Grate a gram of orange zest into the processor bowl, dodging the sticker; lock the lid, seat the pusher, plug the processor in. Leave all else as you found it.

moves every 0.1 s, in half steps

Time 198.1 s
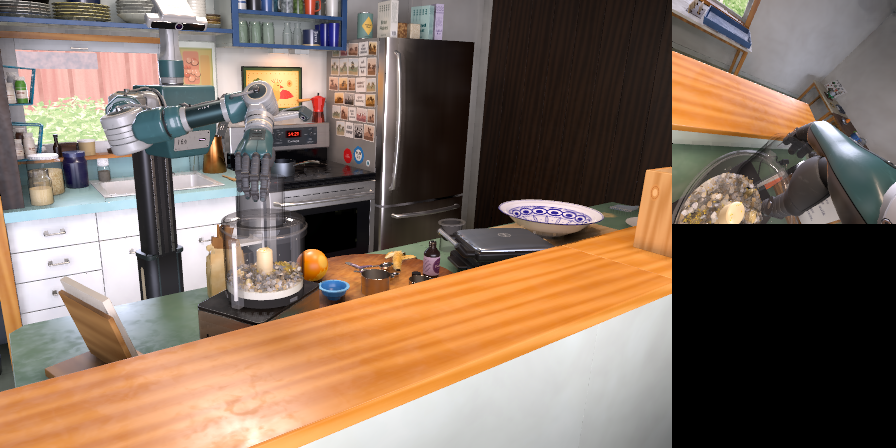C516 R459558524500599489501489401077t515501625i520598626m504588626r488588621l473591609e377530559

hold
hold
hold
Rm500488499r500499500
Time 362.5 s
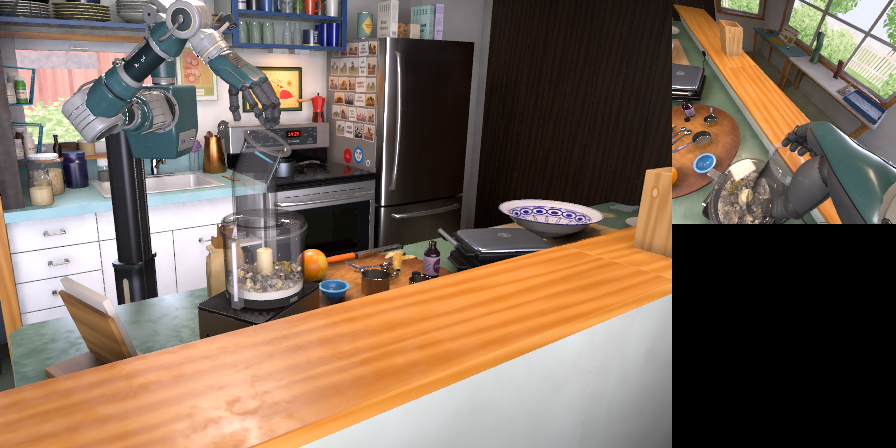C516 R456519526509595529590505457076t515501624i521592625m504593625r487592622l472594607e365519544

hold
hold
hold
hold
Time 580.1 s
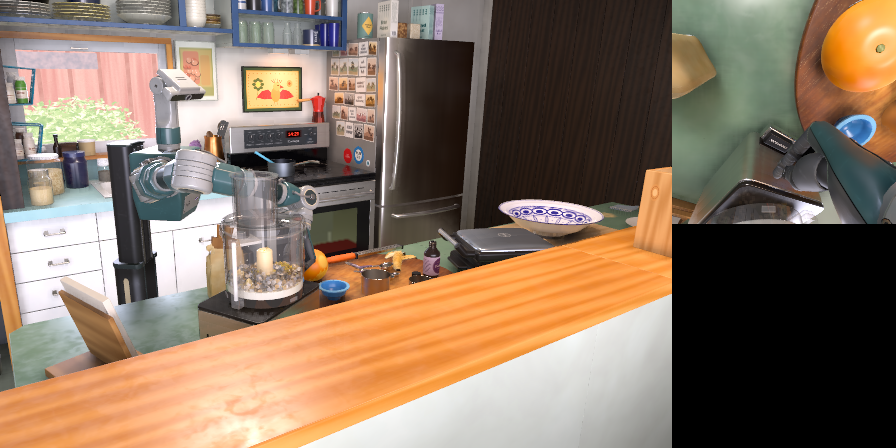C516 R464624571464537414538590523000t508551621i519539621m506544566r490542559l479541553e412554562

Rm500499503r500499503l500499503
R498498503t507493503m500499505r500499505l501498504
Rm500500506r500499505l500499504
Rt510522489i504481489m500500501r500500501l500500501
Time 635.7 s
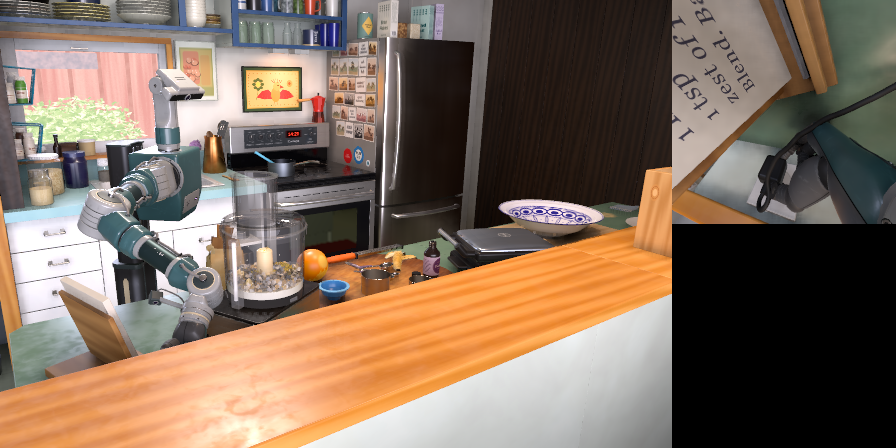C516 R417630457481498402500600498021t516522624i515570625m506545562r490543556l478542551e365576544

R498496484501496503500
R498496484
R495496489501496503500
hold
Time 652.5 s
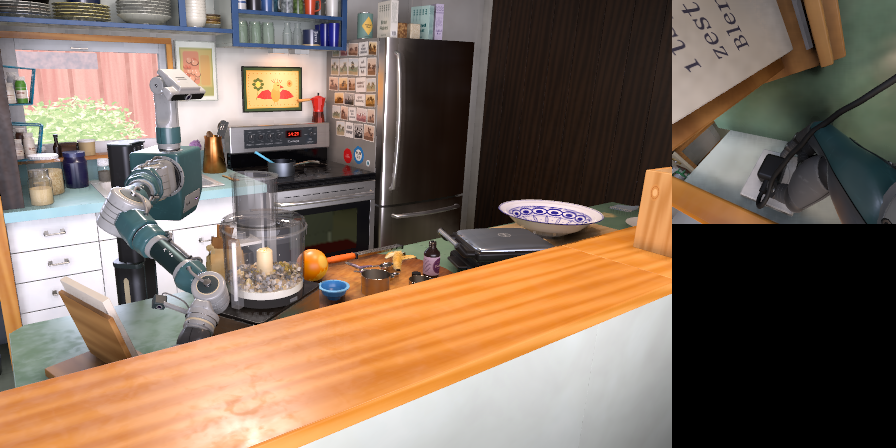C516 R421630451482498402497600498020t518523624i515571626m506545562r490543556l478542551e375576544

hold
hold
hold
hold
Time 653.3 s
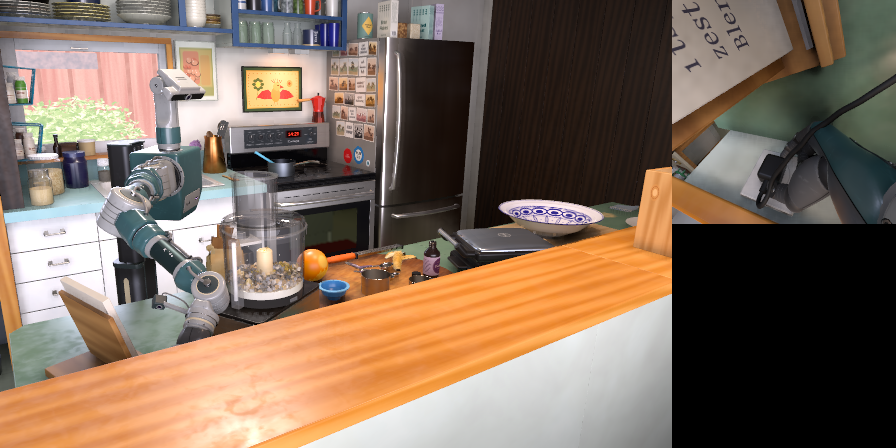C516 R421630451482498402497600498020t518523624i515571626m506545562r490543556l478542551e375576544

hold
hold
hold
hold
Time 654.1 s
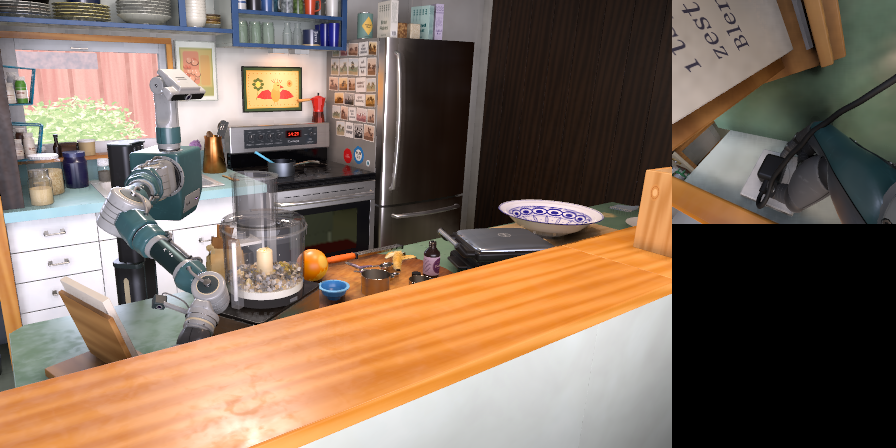C516 R421630451482498402497600498020t518523624i515571626m506545562r490543556l478542551e375576544

hold
hold
hold
hold
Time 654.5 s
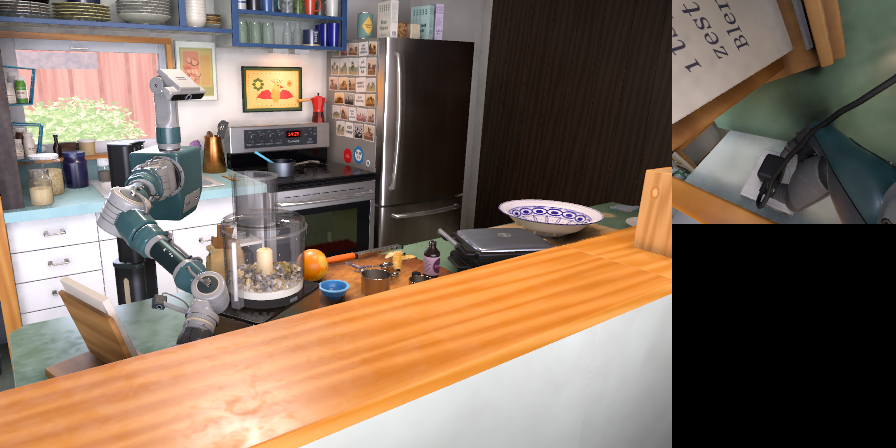C516 R421630451482498402497600498020t518523624i515571626m506545562r490543556l478542551e375576544

R489498469
R491498467
R491498463
R488496463
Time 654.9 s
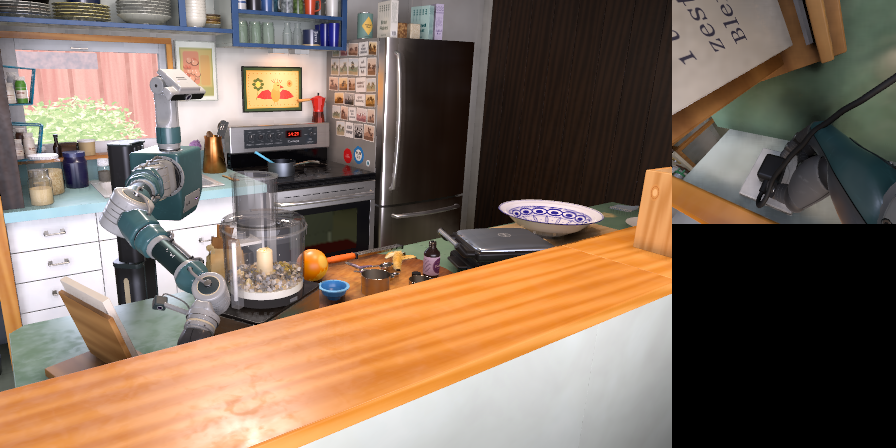C516 R422630450482498402497600498020t518523624i516571625m506545562r490543556l478542551e377576545

R488496463
R489498459
hold
hold
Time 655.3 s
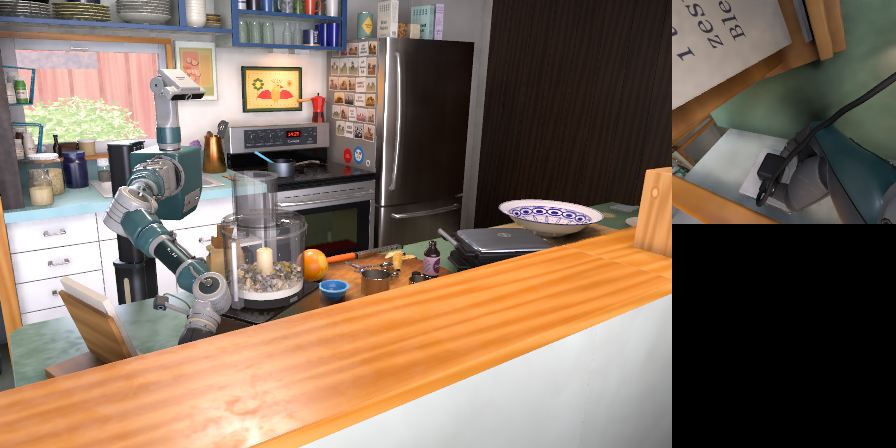C516 R422630450482497402497600498020t519523624i516571626m506545562r490543556l478542551e379576545

hold
hold
hold
hold
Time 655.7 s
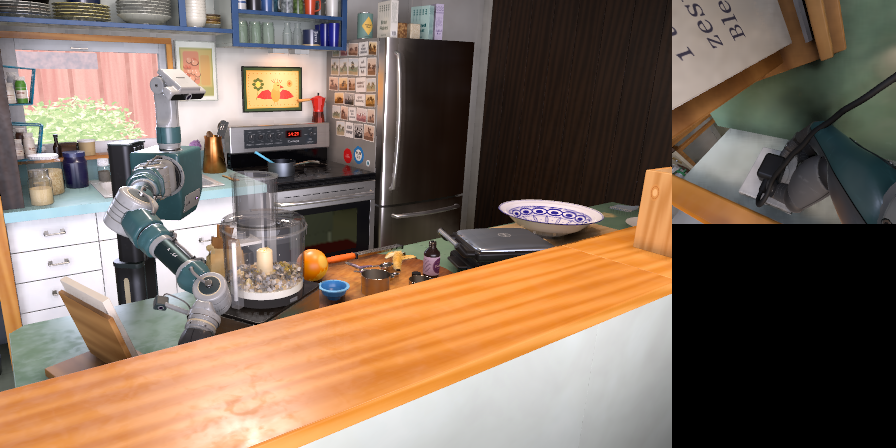C516 R422630450482497402497600498020t519523624i516571625m506545562r490543556l478542551e379576545

hold
hold
hold
hold
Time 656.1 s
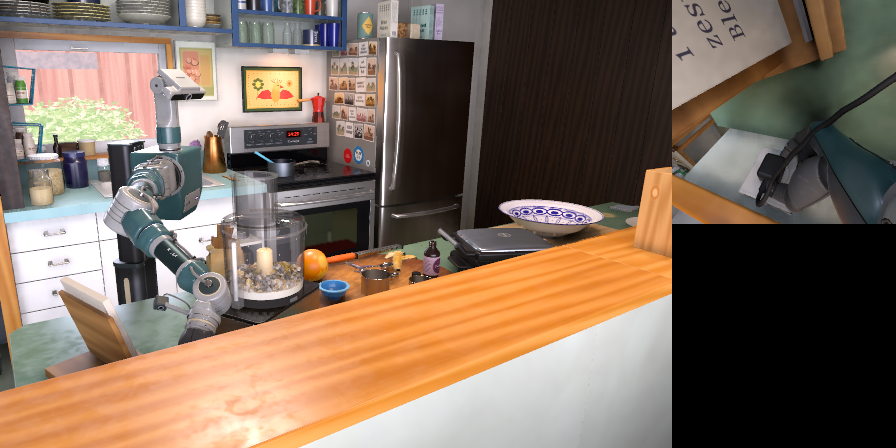C516 R422630450482497402497600498020t519523624i516571625m506545562r490543556l478542551e379576545

hold
hold
hold
hold
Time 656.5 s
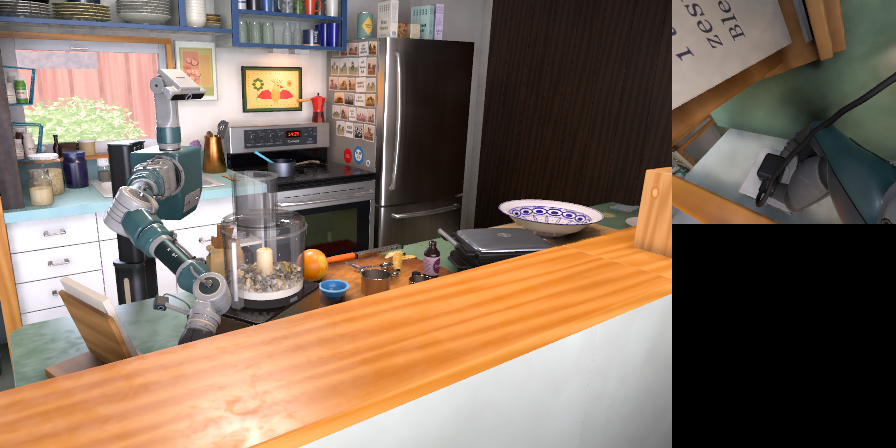C516 R422630450482497402497600498020t519523624i516571625m506545562r490543556l478542551e379576545

hold
hold
hold
hold
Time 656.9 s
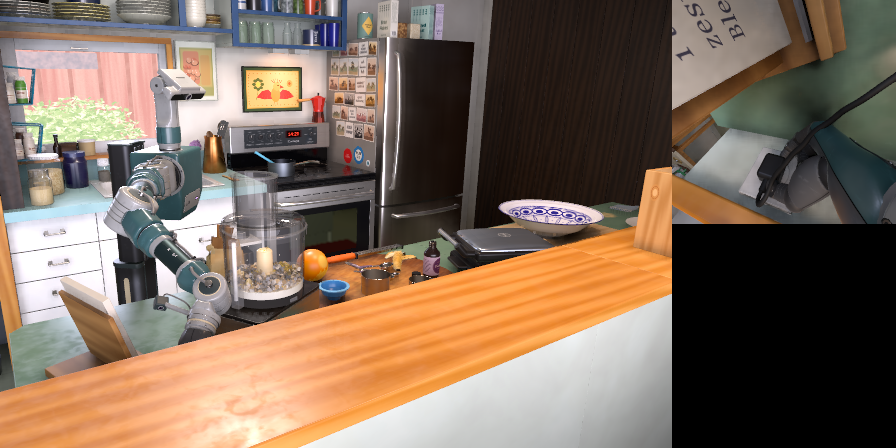C516 R422630450482497402497600498020t519523624i516571625m506545562r490543556l478542551e379576545

hold
hold
hold
R486498460504498498500
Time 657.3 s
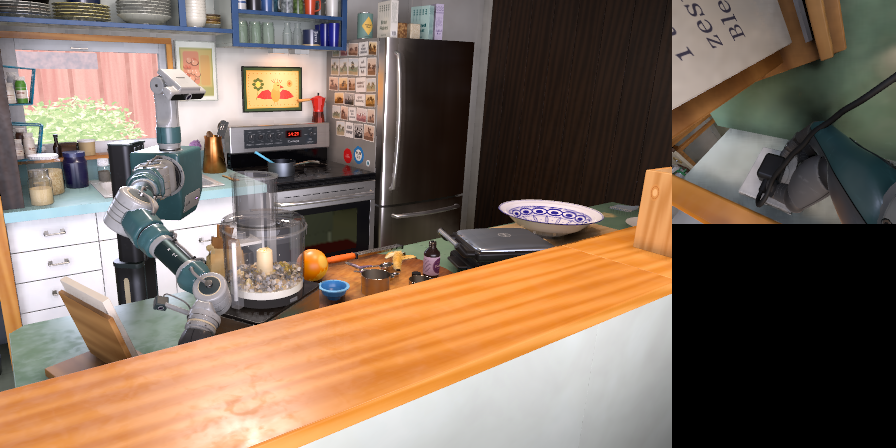C516 R422630450482497402497600498020t519523624i516571625m506545562r490543556l478542551e379576545

hold
hold
hold
hold
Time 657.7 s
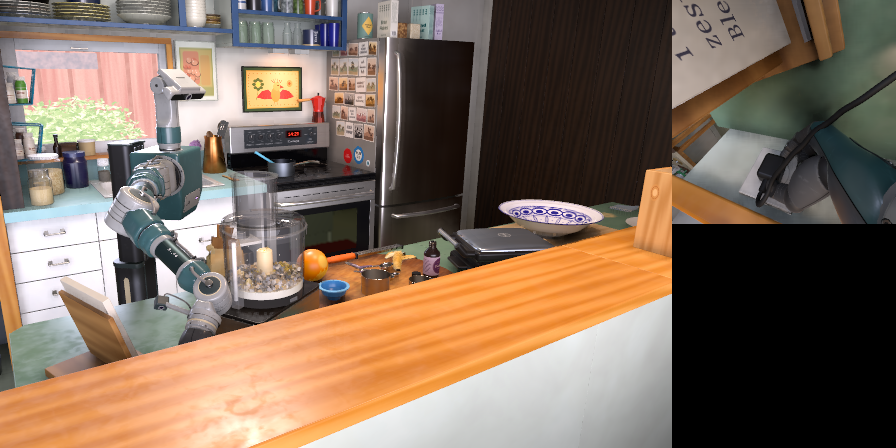C516 R422630450482497402497600498020t519523624i516571625m506545562r490543556l478542551e379576545

hold
hold
hold
hold
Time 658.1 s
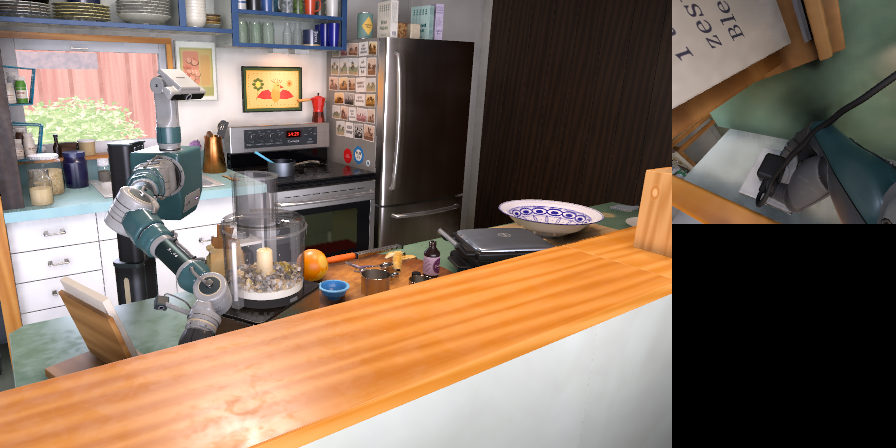C516 R422630450482497402497600498020t519523624i516571625m506545562r490543556l478542551e379576545

hold
hold
hold
hold
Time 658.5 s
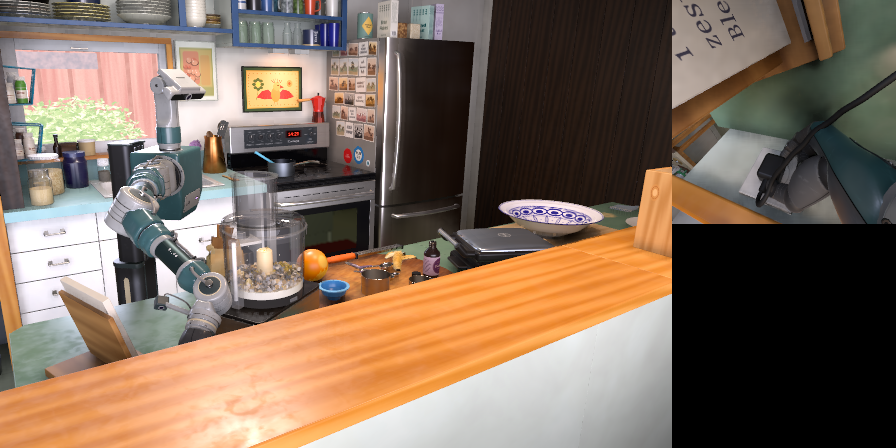C516 R422630450482497402497600498020t519523624i516571625m506545562r490543556l478542551e379576545

hold
hold
hold
hold
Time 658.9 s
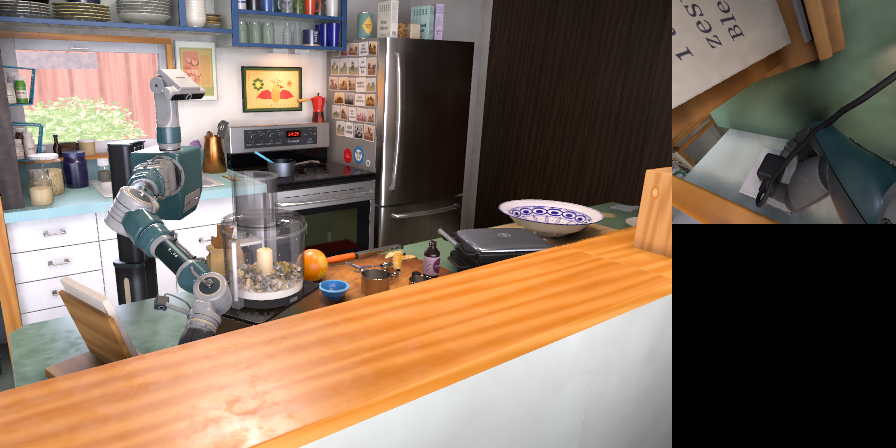C516 R422630450482497402497600498020t519523624i516571625m506545562r490543556l478542551e379576545

hold
hold
hold
hold
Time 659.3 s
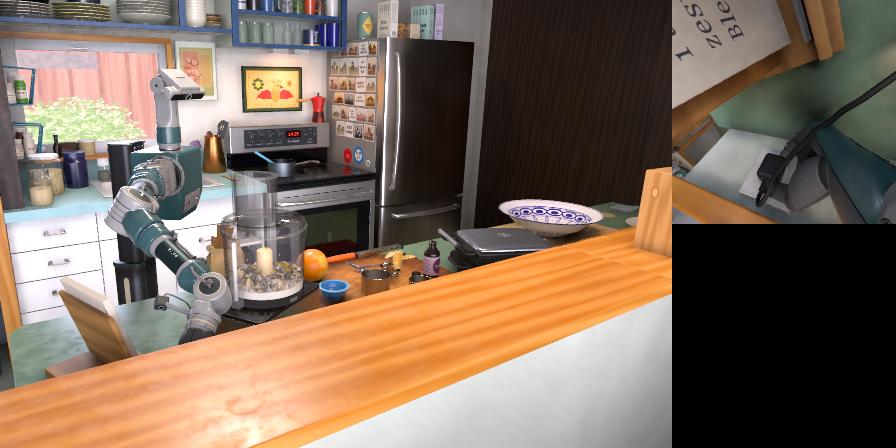C516 R422630450482497402497600498020t519523624i516571625m506545562r490543556l478542551e379576545

hold
hold
hold
hold
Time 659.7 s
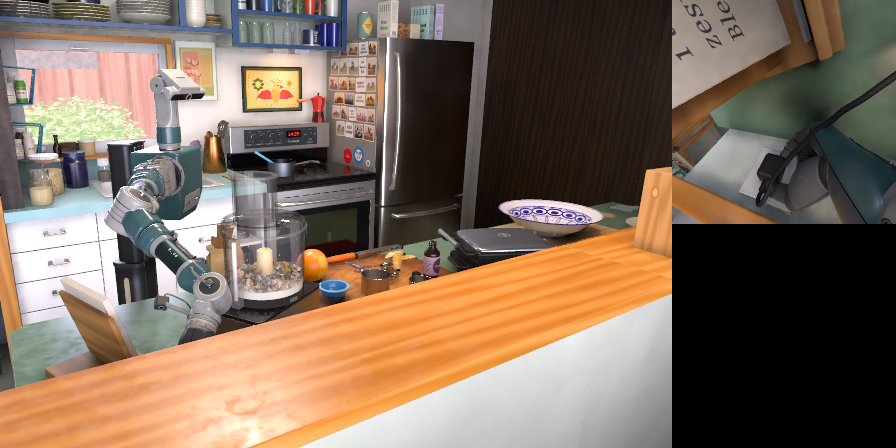C516 R422630450482497402497600498020t519523624i516571625m506545562r490543556l478542551e379576545

hold
hold
hold
hold
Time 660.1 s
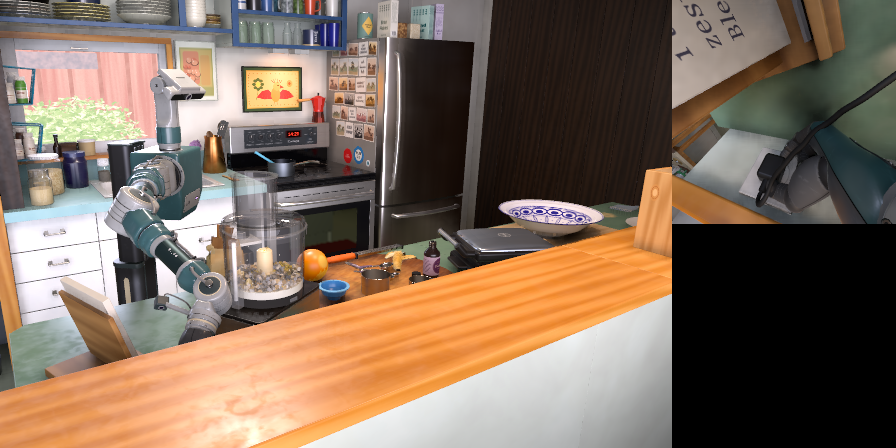C516 R422630450482497402497600498020t519523624i516571625m506545562r490543556l478542551e379576545

hold
hold
hold
R487498458
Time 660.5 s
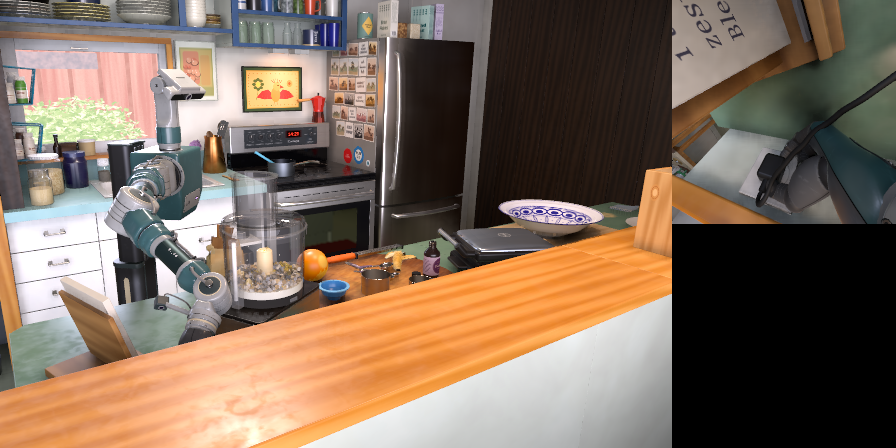C516 R422630450482497402497600498020t519523624i516571625m506545562r490543556l478542551e379576545

R488498456
R489498455
R488498453
R488498453
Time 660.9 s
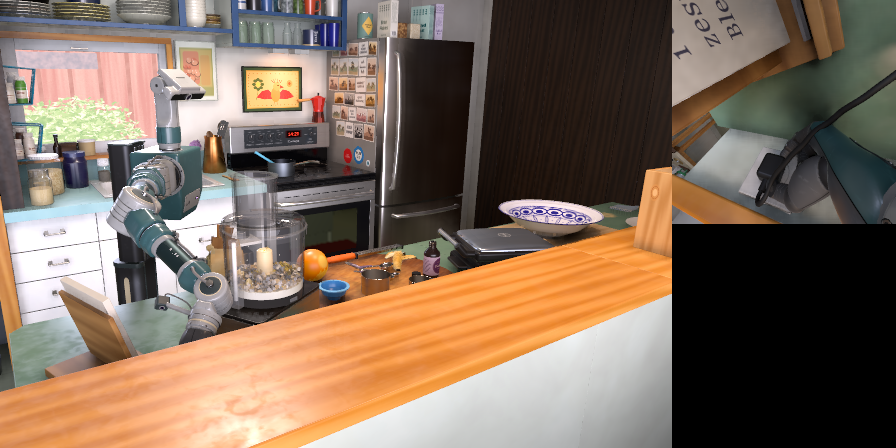C516 R422630450481497402496600498020t520523623i516571625m506545562r490543556l478542551e380577545

hold
hold
hold
hold
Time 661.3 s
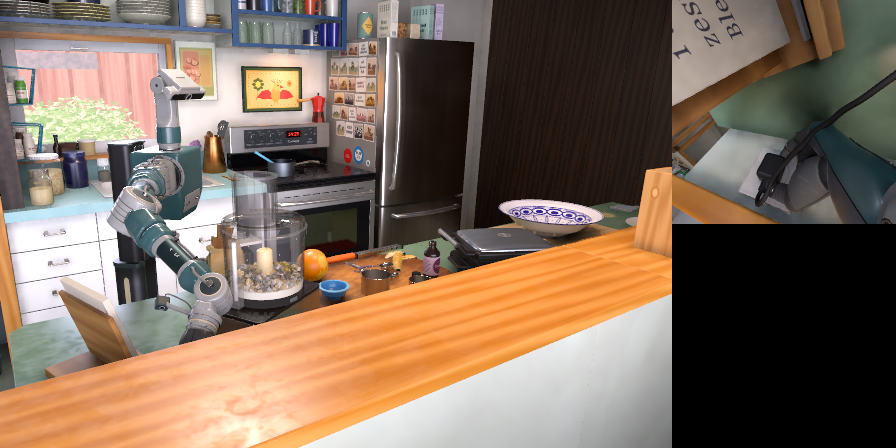C516 R423630450481497402496600498020t520523623i516571625m506545562r490543556l478542551e380577545

hold
hold
hold
hold
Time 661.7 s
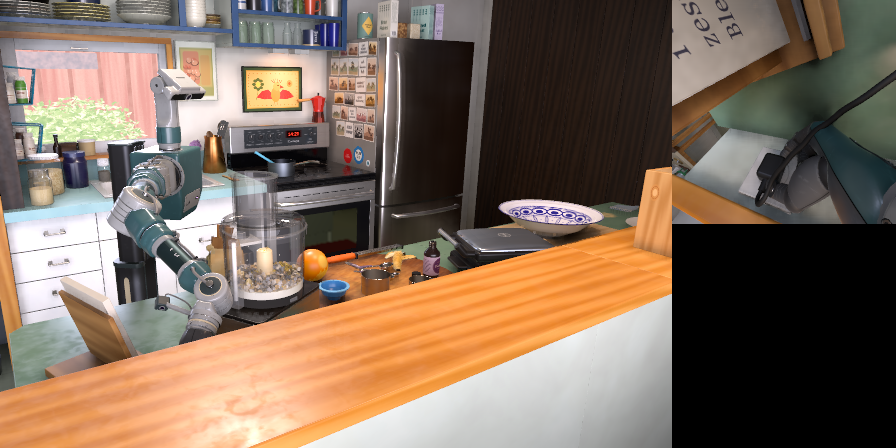C516 R423630450481497402496600498020t520523623i516571625m506545562r490543556l478542551e380577545

hold
hold
hold
hold
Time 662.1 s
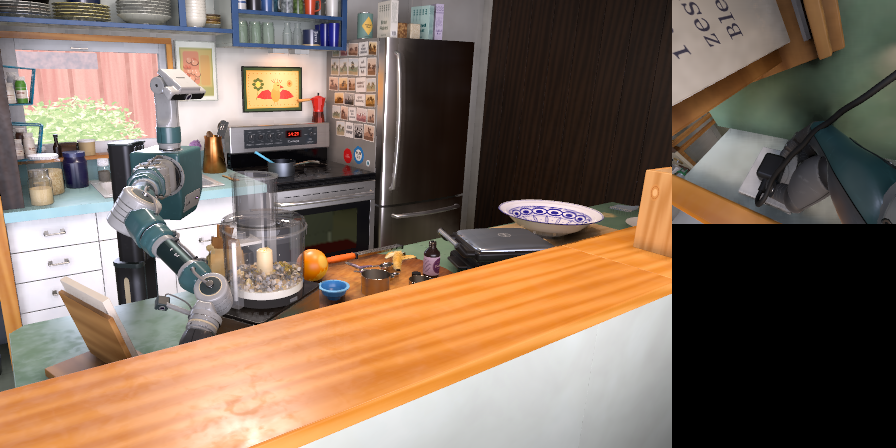C516 R423630450481497402496600498020t520523623i516571625m506545562r490543556l478542551e380577545

hold
hold
hold
hold
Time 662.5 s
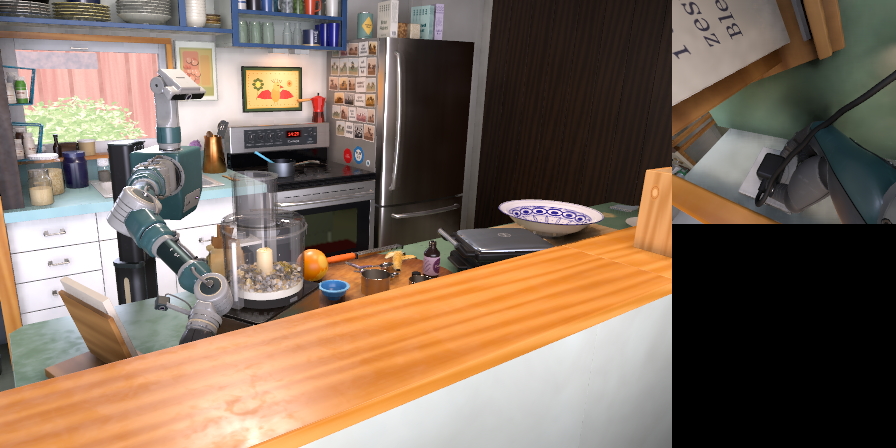C516 R423630450481497402496600498020t520523623i516571625m506545562r490543556l478542551e380577545

R489498462
R488498471
R488496478
R491496484
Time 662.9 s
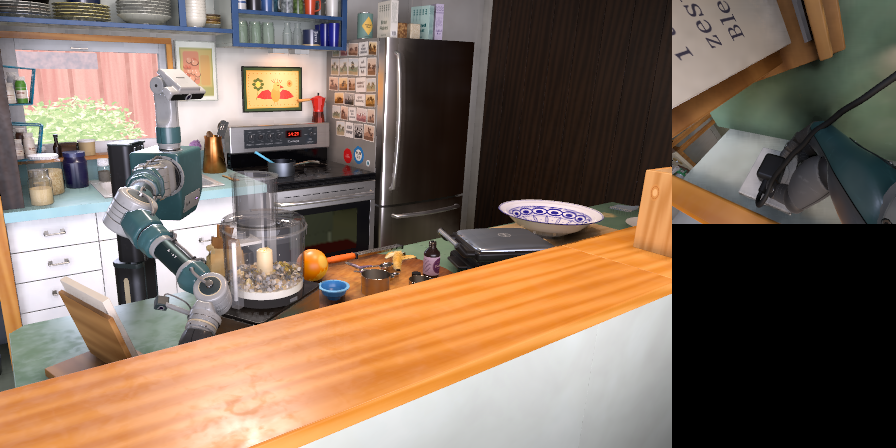C516 R422630450482497402496600498020t519523624i516571625m506545562r490543556l478542551e378576545

R491496492
R492496497t500530491i504469489
R492496497t499522494i502477493m500499503r500499502l500499501
R492496497t498507499i500493498m500498507r500499504l501498505
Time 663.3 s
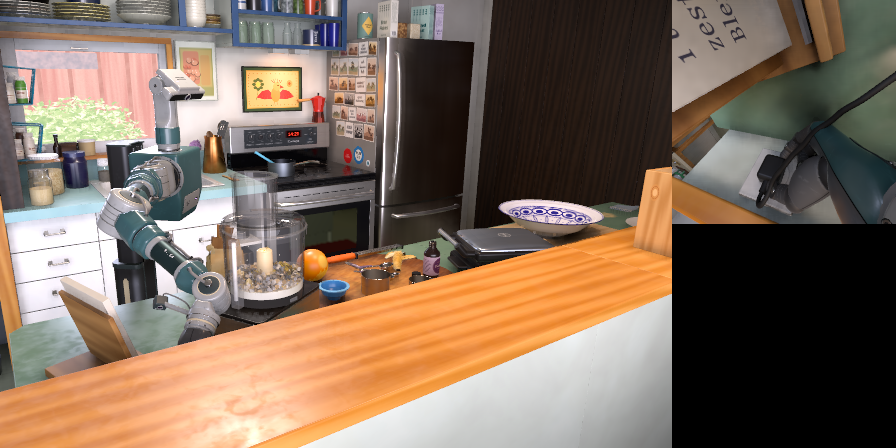C516 R422630450482498402497600499021t518522624i516571625m506545563r490543556l478542551e375576544

Rt497497501i499504500m500500508r500496507
Rt498495501i501506500m500501507r500498507l501499506
Rt497495500i500505500m500500506r500499505l500499504
Rt496494500r500501503
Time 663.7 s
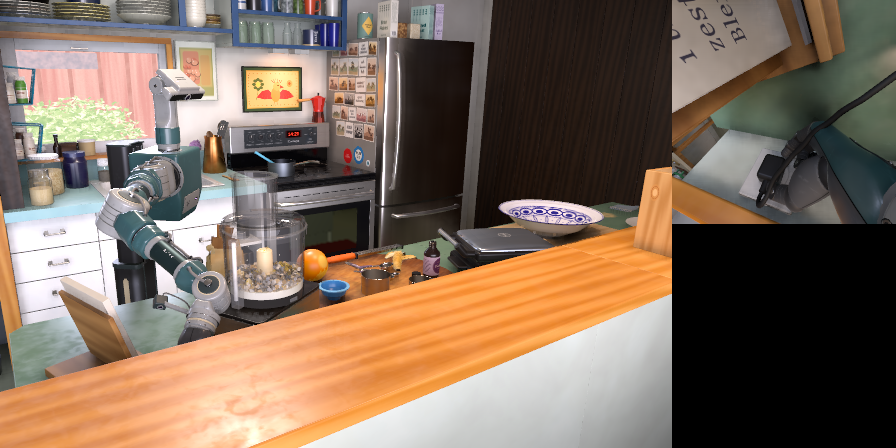C516 R422630451482499402497600499024t518521624i515575625m506544572r490540564l479539557e375576544

Rt496494500i499500500r500500502l500500502
Rt495491500i500501500
Rt495486500i500505500
Rt495485500
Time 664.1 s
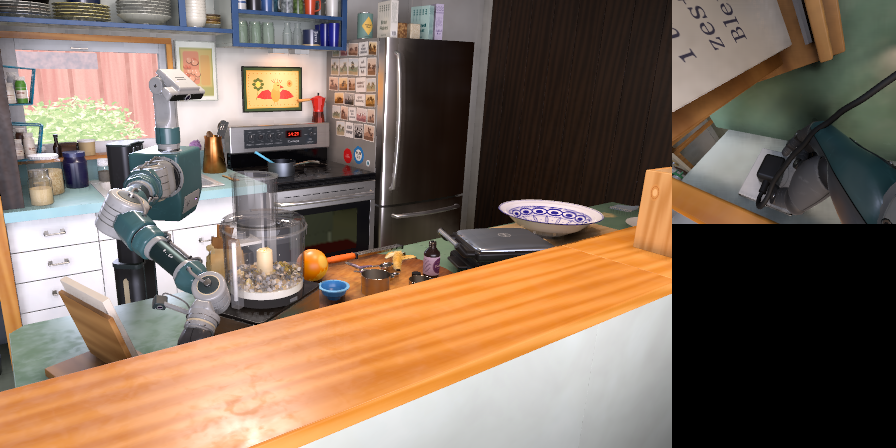C516 R422630450483499402497600499031t514515624i515578625m506543574r490540566l479539560e375576544

Rt498489500
Rt500494500
Rt501498500
Rt502500500
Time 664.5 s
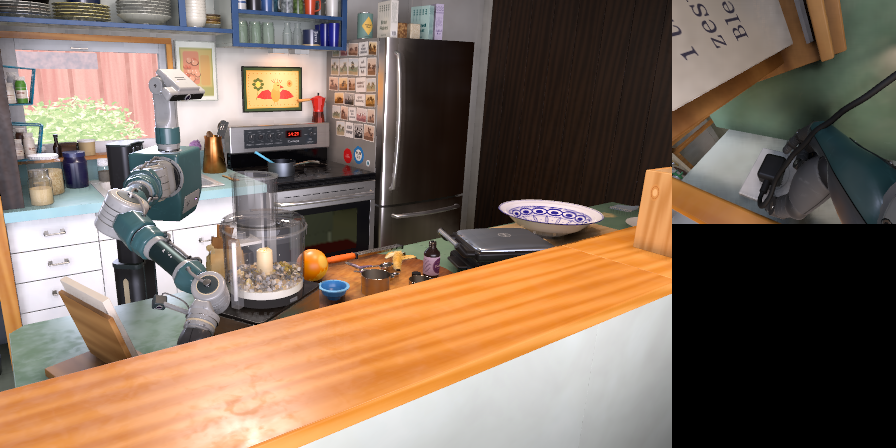C516 R422630450483499402497600499043t512505624i515582625m506543574r490540566l479539560e375575544

Rt502502500
Rt502503500
Rt502504500
Rt502505500
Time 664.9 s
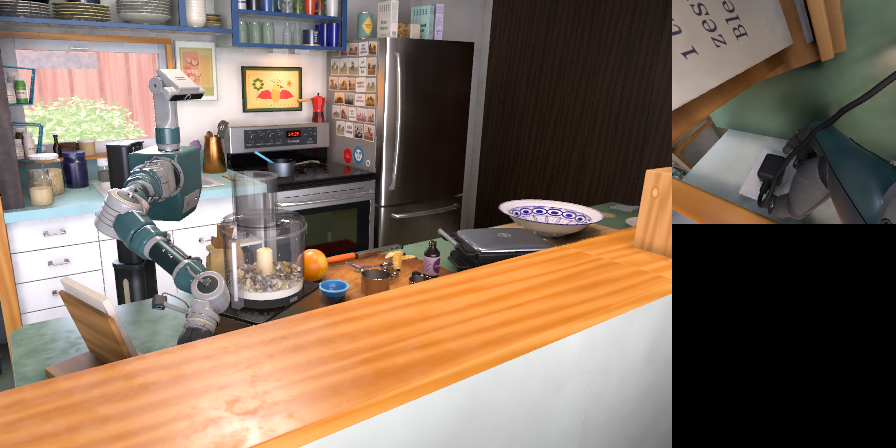C516 R422630450483499402497600499041t513507624i515582625m506543574r490540566l479539560e375575544

Rt502505501
Rt502505501
Rt502505501
Rt502505500
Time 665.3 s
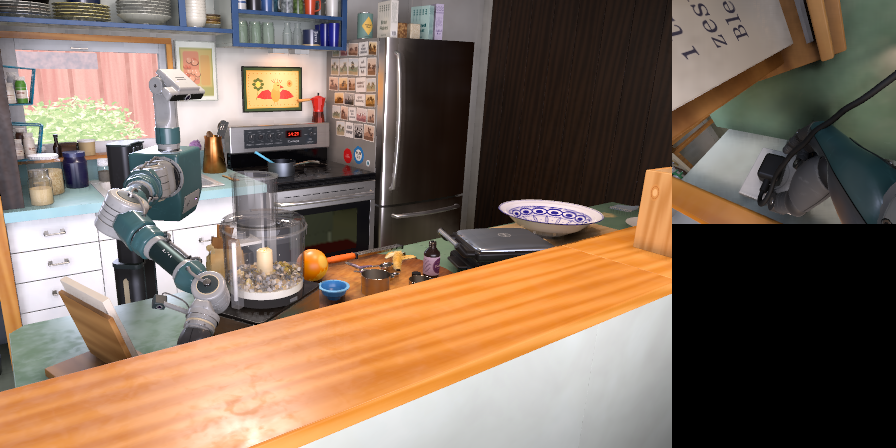C516 R422630450483499402497600499037t514510625i515582625m506543574r490540566l479539560e375575544

hold
Rt502504500
Rt502503500
hold
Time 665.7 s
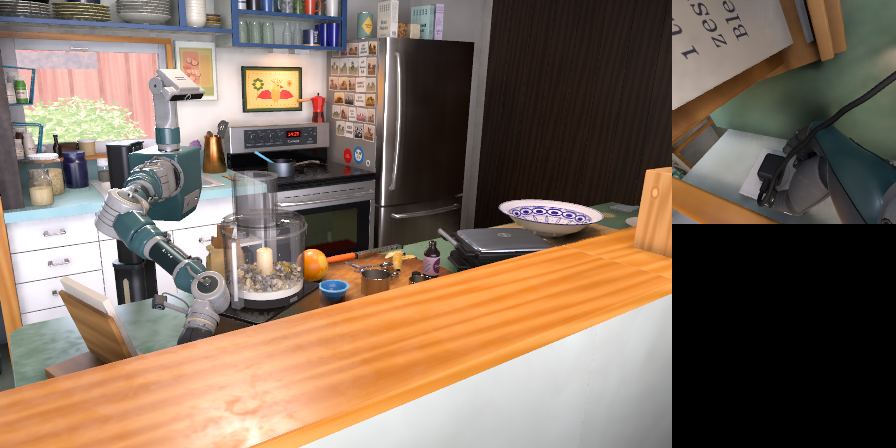C516 R422630450483499401497600499035t515513625i515582625m506543574r490540566l479539560e375575544

Rt502502500
hold
Rt502501500
hold
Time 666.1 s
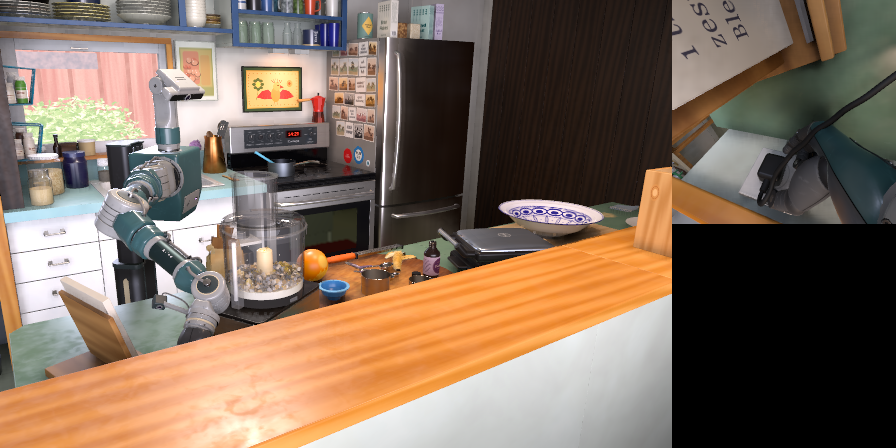C516 R422630450483499401497600499035t515513625i515582625m506543574r490540566l479539560e375575544

Rt502501500
hold
hold
Rt502501500
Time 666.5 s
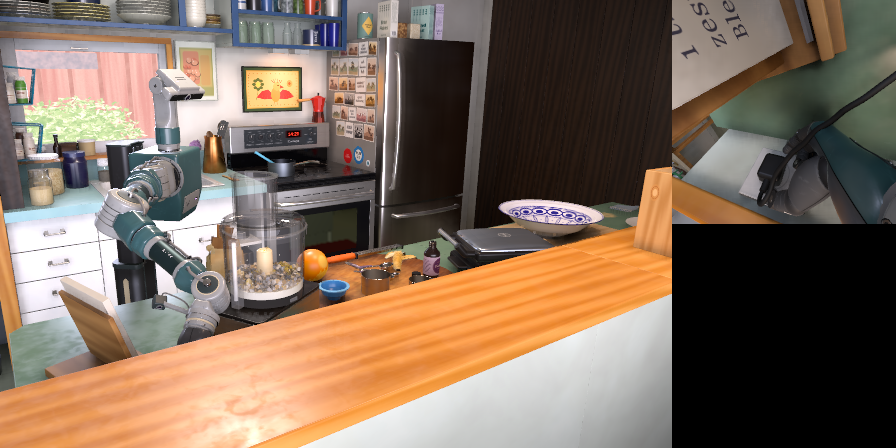C516 R422630450483499401497600499035t515512625i515582625m506543574r490540566l479539560e375575544

hold
hold
hold
hold
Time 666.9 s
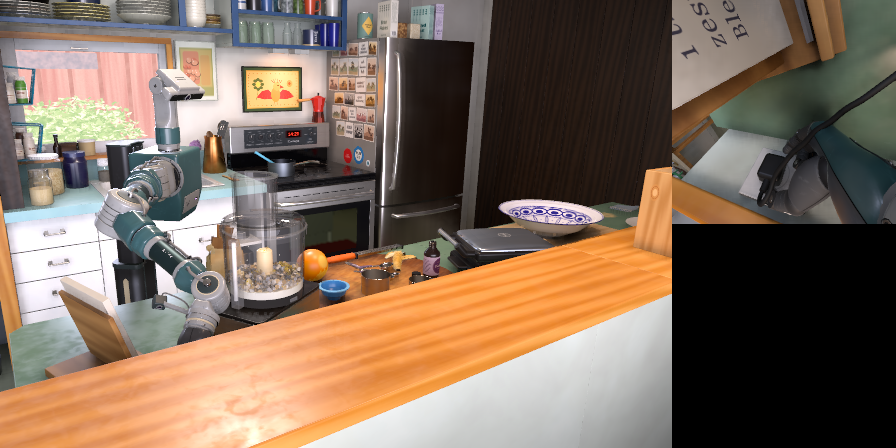C516 R422630450483499401497600499036t515512624i515582625m506543574r490540566l479539560e375575544

hold
hold
hold
hold
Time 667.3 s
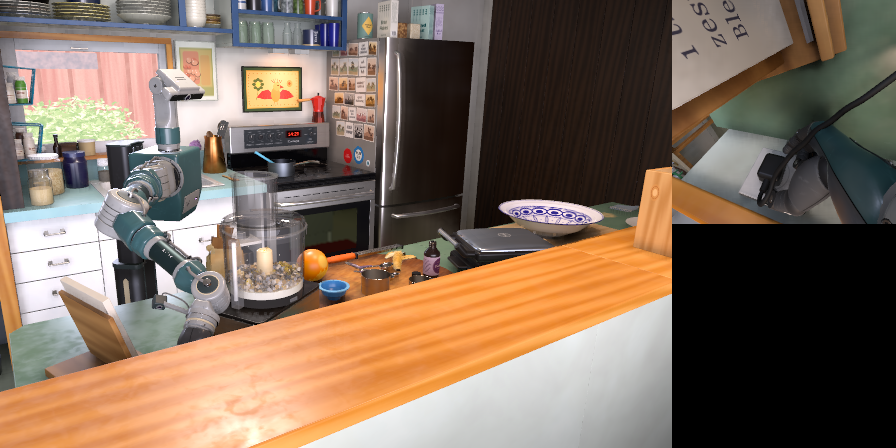C516 R422630450483499401497600499036t515512624i515582625m506543574r490540566l479539560e375575544

hold
Rt501501499
hold
hold
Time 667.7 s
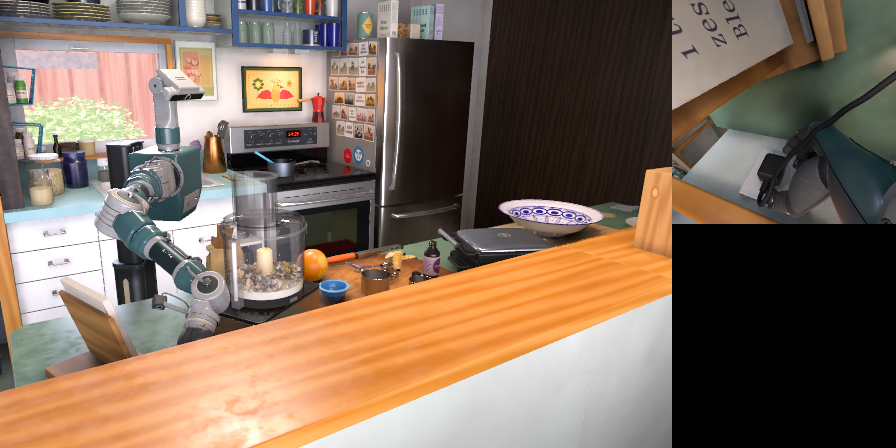C516 R422630450483499401497600499035t515512624i515582625m506543574r490540566l479539560e375575544

hold
Rt502500500
Rt502500501
hold
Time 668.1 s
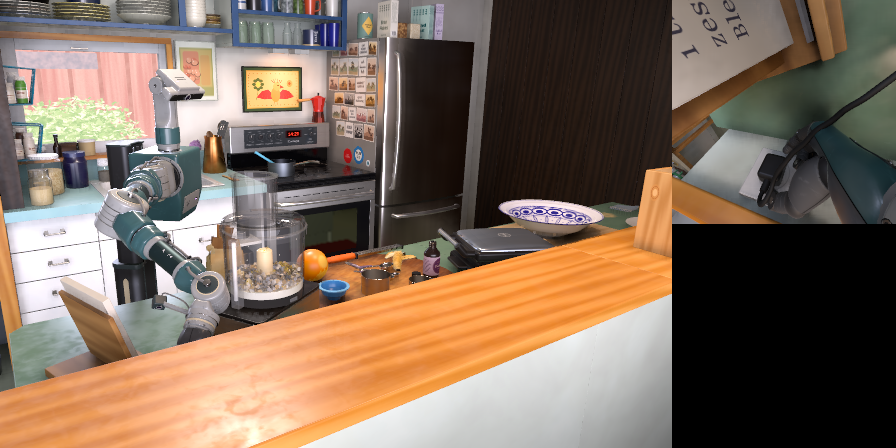C516 R422630450483499401497600500036t515512624i515582625m506543574r490540566l479539560e375575544

hold
hold
hold
hold
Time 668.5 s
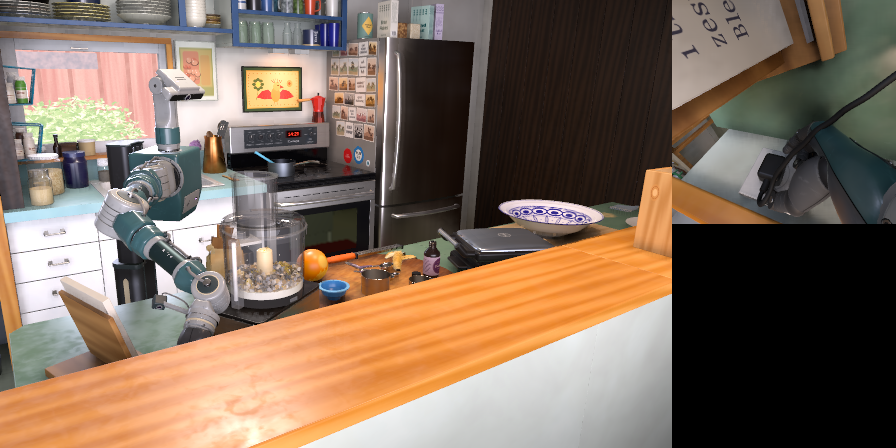C516 R422630450483499401497600499036t515511624i515582625m506543574r490540566l479539560e375575544

Rt501501500
hold
hold
hold
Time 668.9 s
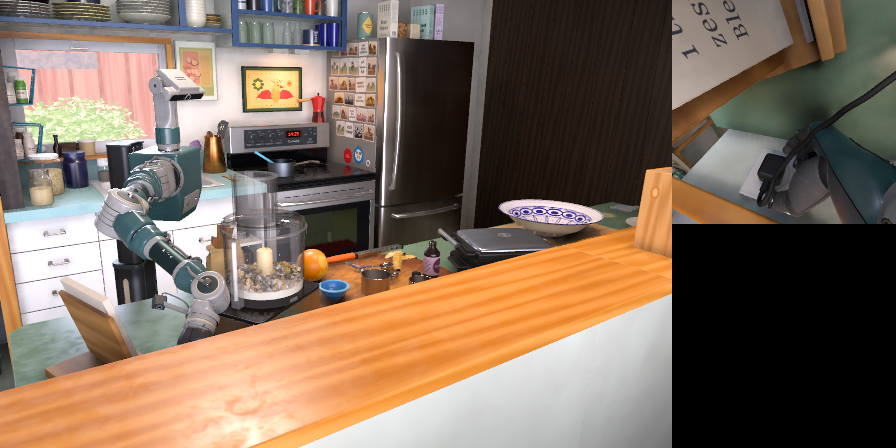C516 R422630450483499401497600499036t515512624i515582625m506543574r490540566l479539560e375575544

hold
hold
hold
hold
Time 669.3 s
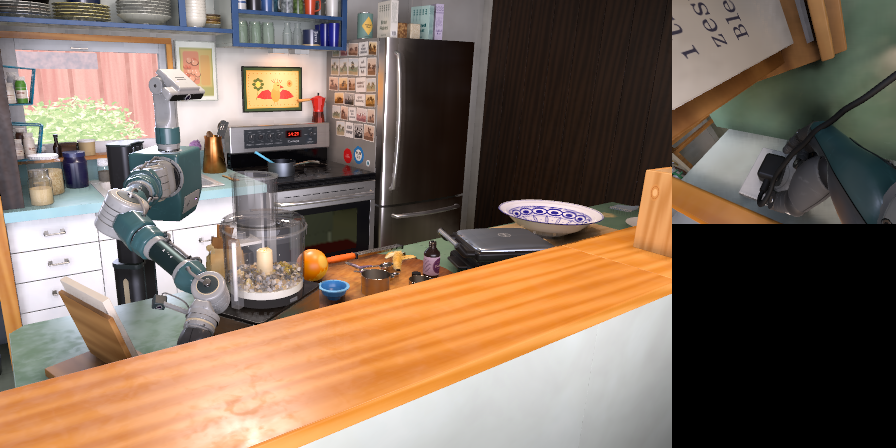C516 R422630450483499401497600499036t515512624i515582625m506543574r490540566l479539560e375575544

hold
hold
hold
hold
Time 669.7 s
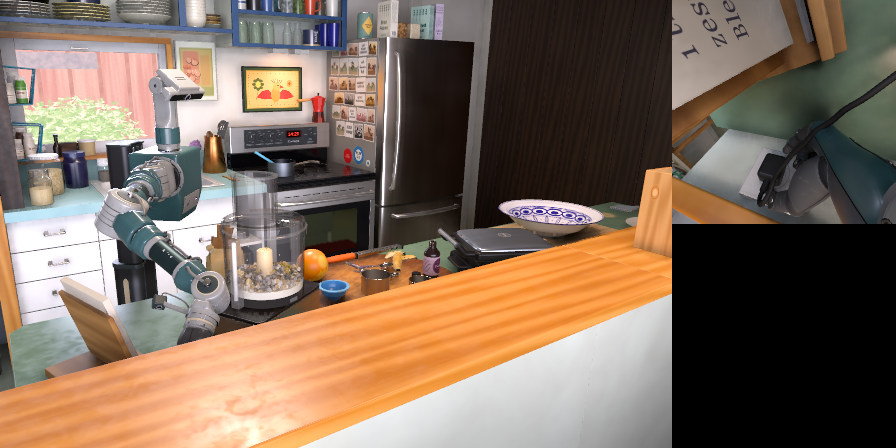C516 R422630450483499401497600499036t515512624i515582625m506543574r490540566l479539560e375575544

hold
hold
hold
hold
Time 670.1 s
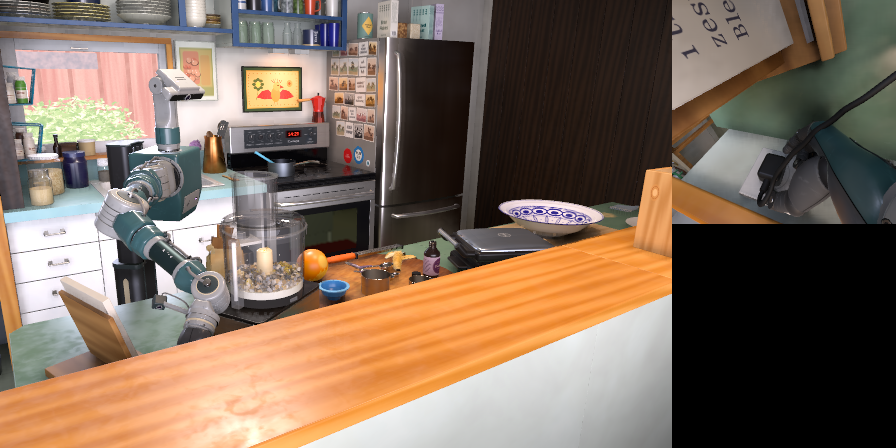C516 R422630450483499401497600499036t515512624i515582625m506543574r490540566l479539560e375575544

hold
hold
Rt501502500
hold
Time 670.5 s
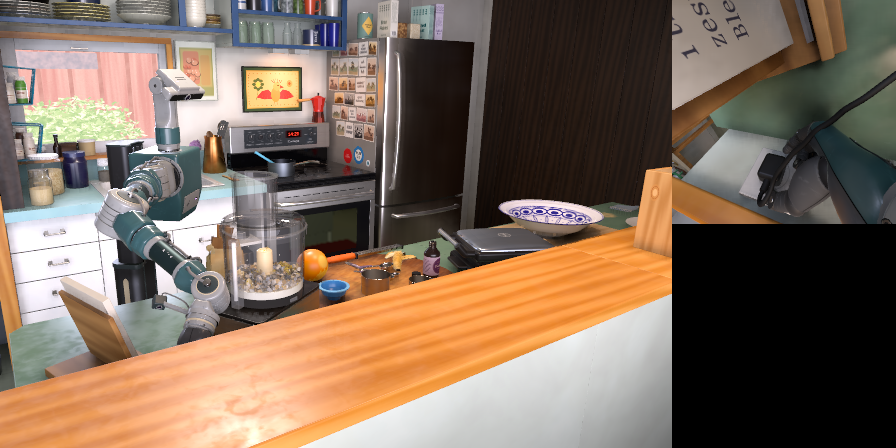C516 R422630450483499401497600499036t515512624i515582625m506543574r490540566l479539560e375575544

hold
hold
hold
hold
